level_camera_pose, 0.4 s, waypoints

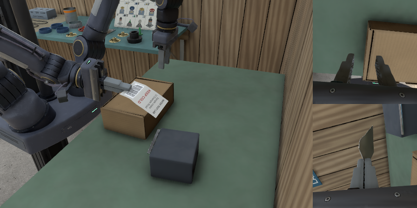R -96 333 605, 94 17 -28, -12 98 19, 0. L 11 368 848, -10 99 5, -42 0 -91, 36. Base. Camera 525, -2 54 84, 100 4 0
R476583401594517472488598519000 L503592462490599505458500409036 B500500500

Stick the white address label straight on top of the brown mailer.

R474585441583552481452585522000
